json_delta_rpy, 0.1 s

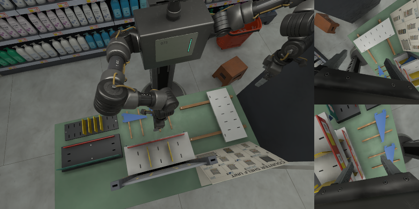R 437 -187 224, -2 -23 -97, -99 12 -1, 80. L 380 380 428, 0 0 -100, 71 -70 0, 110. Base. Camera 667 -220 1109, -35 8 -93, 23 97 -1

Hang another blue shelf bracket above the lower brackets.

{"right": {"position": {"x": -14.5, "y": 6.3, "z": -15.1}, "rotation": {"roll": -1.3, "pitch": 0.1, "yaw": -0.6}}}
